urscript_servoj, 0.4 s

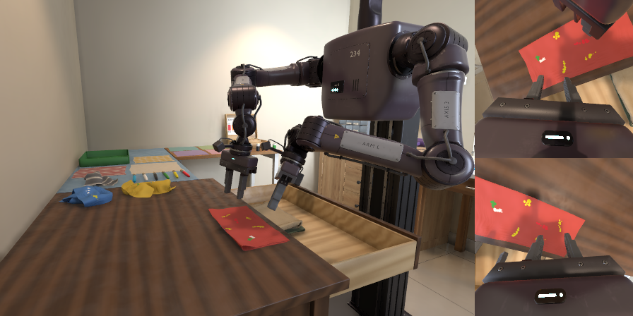R joints 85 15 -105 84 -75 -12 -47, 502 -54 208, 12 -8 -99, 42 -90 12, 42. L joints 14 20 -42 111 -65 -88 79, 431 59 194, 48 6 -88, -43 -85 -29, 40. Torso joints 744. Base. Camera 801 671 451, -39 -91 -17, -92 39 0
servoj([1.4819, 0.2680, -1.8343, 1.4623, -1.3039, -0.2033, -0.8132]) # right
rq_move(158) # right
servoj([0.2425, 0.3555, -0.7291, 1.9426, -1.1281, -1.5274, 1.3747]) # left
rq_move(162) # left
set_torso([0.744])
set_base([0.000, 0.000, 0.0000])

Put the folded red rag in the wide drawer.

servoj([1.4583, 0.1448, -1.8395, 1.2139, -1.2973, -0.0600, -0.7396]) # right
servoj([0.2718, 0.3280, -0.7808, 1.8883, -0.9966, -1.5059, 1.5069]) # left
rq_move(155) # left
set_base([0.000, 0.000, 0.0002])
